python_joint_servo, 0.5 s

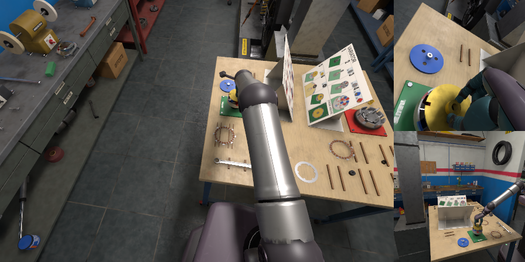R joints -25 78 -15 46 -8 23 37, 779 215 126, 1 2 -100, 100 -9 0, 10, tips 17 29 124, 15 63 125, 7 45 63, -10 43 56, -22 41 51. Torso joints 876. Base. Camera 9 179 907, 50 18 -85, 34 -94 0
arm.servo_j([-0.428, 1.368, -0.256, 0.796, -0.132, 0.403, 0.652])
arm.gripper.move(0.010)
arm.move_thumb(0.017, 0.029, 0.124)
arm.move_index(0.015, 0.063, 0.125)
arm.move_middle(0.007, 0.045, 0.063)
arm.move_ring(-0.010, 0.043, 0.056)
arm.move_little(-0.022, 0.041, 0.051)
torso.move(0.876)
base.move(0.000, 0.000, 0.000)

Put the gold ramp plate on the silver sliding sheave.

arm.servo_j([-0.428, 1.383, -0.258, 0.784, -0.131, 0.401, 0.656])
arm.gripper.move(0.000)
arm.move_thumb(0.017, 0.043, 0.120)
arm.move_index(0.018, 0.048, 0.121)
arm.move_ring(-0.011, 0.043, 0.056)
arm.move_little(-0.021, 0.041, 0.052)
